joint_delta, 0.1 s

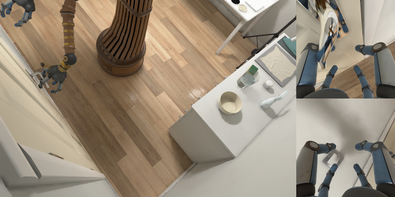R joints 23 95 -107 100 33 -69 7, 877 -3 1167, 82 0 -58, 0 100 0, 90, tips 0 -55 179, 54 0 178, 0 54 178, -54 0 178. L joints -22 76 117 73 -28 -52 10, 931 362 895, 71 -10 -70, 6 -98 20, 90, tips 0 55 179, 57 -1 179, 0 -55 179, -55 0 179. Torso joints 453. Camera 927 1149 2245, -35 -20 -92, -77 62 16

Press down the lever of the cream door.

R500500500501500500500499t500500499i500500500m500500500r500500500 L479494499562530453444500t500500500i496503500m500500501r500500501
